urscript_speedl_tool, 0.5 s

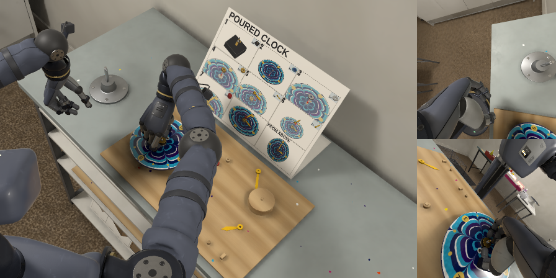R -66 1075 775, -4 100 -3, -43 -4 -90, 14, tips 17 26 106, 18 68 107, 7 44 74, -10 40 66, -21 39 59. L -277 965 805, 57 82 -8, 81 -58 -11, 32, tips 15 -23 124, 24 -70 125, 6 -70 125, -10 -41 66, -22 -39 60. Base. Camera 1112, 5 80 59, 100 -6 0

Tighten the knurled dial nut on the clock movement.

speedl(in_tool([0.000, 0.002, -0.001, -0.01, 0.01, -0.29]), a=5) # right
rq_move(216) # right
set_thumb([0.000, 0.000, 0.000]) # right
set_index([0.000, 0.000, 0.000]) # right
set_middle([0.000, 0.000, 0.000]) # right
set_ring([0.000, 0.000, 0.000]) # right
set_little([0.000, 0.000, 0.000]) # right
speedl(in_tool([0.000, 0.000, 0.000, 0.00, 0.00, 0.00]), a=5) # left
rq_move(169) # left
set_thumb([0.000, 0.000, 0.000]) # left
set_index([0.000, 0.000, 0.000]) # left
set_middle([0.000, 0.000, 0.000]) # left
set_ring([0.000, 0.000, 0.000]) # left
set_little([0.000, 0.000, 0.000]) # left
set_base([0.000, 0.000, 0.000])
